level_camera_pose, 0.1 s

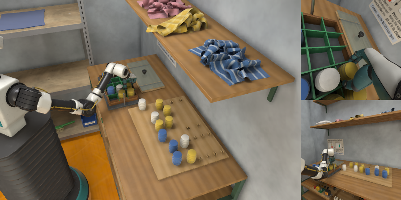R -153 1047 1368, -1 100 -1, 43 1 90, 50, tips 15 13 125, 24 79 126, 6 78 126, -10 43 56, -22 42 51. Base. Camera 1116, 0 65 76, 100 0 0
R462762592499600499543501590050t500500500i500500500m500500500r500500500l500500500 B500500500

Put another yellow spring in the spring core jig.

R462762592499600499543501590078t500487500i500514500m500515500r500497505l500498505
